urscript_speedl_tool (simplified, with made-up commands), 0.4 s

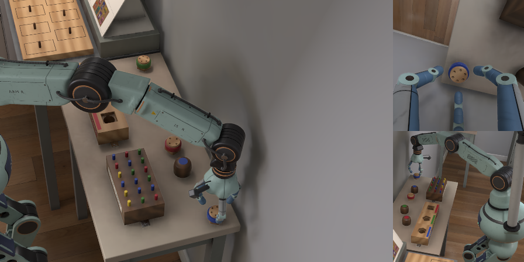R 158 1368 1022, -1 100 0, -10 0 100, 66, tips 0 -41 147, 35 20 147, -35 20 147. Base. Camera 1427, 5 72 69, 100 -7 0

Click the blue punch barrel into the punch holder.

speedl(in_tool([-0.001, 0.002, 0.067, 0.00, 0.00, 0.00]), a=5)
rq_move(137)
set_thumb([0.000, 0.000, 0.000])
set_index([0.000, 0.000, 0.000])
set_middle([0.000, 0.000, 0.000])
set_base([0.000, 0.000, 0.000])
